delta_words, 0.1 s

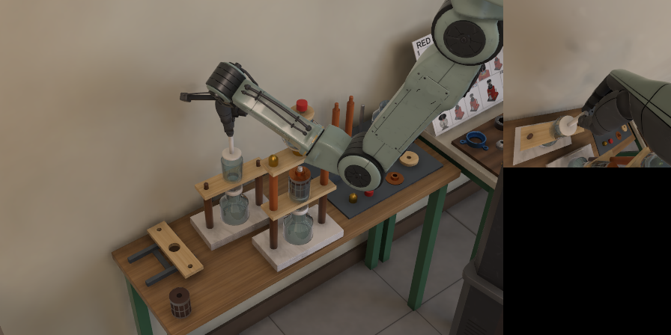R -79 1162 1397, 0 100 1, 13 -1 99, 0, tips 20 43 148, 22 69 150, 8 54 75, -13 52 68. Base. Camera 1509, -2 68 73, 100 2 0

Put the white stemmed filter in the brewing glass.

R down 10 tipaway 0t503512496i502489496m500500500r500499500 B500500500
